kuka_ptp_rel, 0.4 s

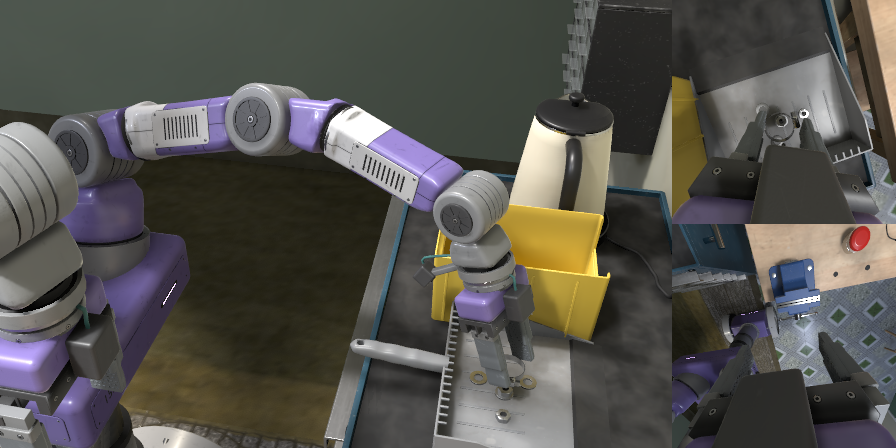R joints 17 -3 -2 87 -19 89 -19, 324 -400 298, 0 0 -100, 0 -100 0, 94. L joints -15 69 8 40 -25 57 -4, 681 -31 63, 32 -18 -93, -48 -88 0, 49. Torso joints 270. Camera 613 -734 779, -18 79 -59, 98 21 -1

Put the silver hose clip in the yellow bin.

L: PTP_REL {A1 -0.30, A2 -0.43, A3 0.08, A4 -0.78, A5 0.15, A6 1.21, A7 -0.18}
L: GRIP(46.6)
